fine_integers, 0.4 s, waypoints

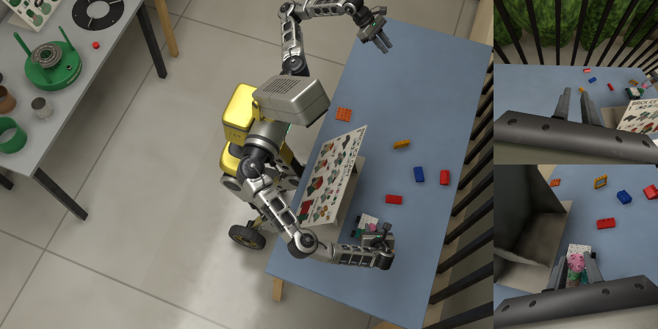R 511 -157 129, -26 70 -67, 94 35 0, 30. L 334 436 409, 79 -21 -58, -26 -97 0, 20. Base. Camera 359 -819 1914, -20 37 -91, 92 39 -4
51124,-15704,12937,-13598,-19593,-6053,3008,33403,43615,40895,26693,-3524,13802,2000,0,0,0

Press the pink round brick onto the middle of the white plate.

51103,-15589,11676,-13458,-19766,-6013,0,33403,43608,40897,26689,-3526,13802,2000,-22,0,-1
